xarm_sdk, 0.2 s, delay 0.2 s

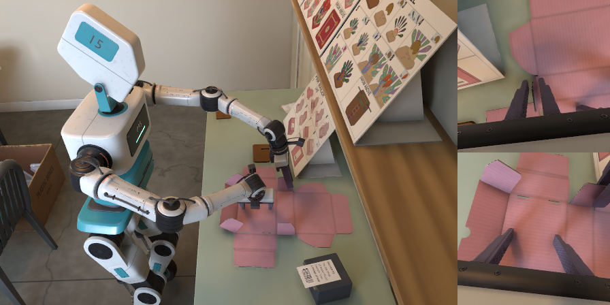R 554 -15 19, -3 49 -87, 100 6 0, 90. L 675 98 47, 24 2 -97, 5 -100 0, 23. Base. Camera 671 -1124 1171, -15 77 -62, 99 14 -6
right.set_servo_cartesian([554.2, -15.3, 18.9, 179.9, -29.2, 93.4])
right.set_gripper_position(595)
left.set_servo_cartesian([675.3, 98.5, 47.4, -179.8, -14.1, 2.8])
left.set_gripper_position(155)
base.move(0.0, 0.0, 0.0)

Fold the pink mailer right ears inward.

right.set_servo_cartesian([550.1, -18.1, 1.0, 179.9, -27.9, 94.2])
right.set_gripper_position(598)
left.set_servo_cartesian([676.0, 97.9, 46.3, -179.8, -14.1, 2.8])
left.set_gripper_position(115)
base.move(0.1, 0.0, 0.0)
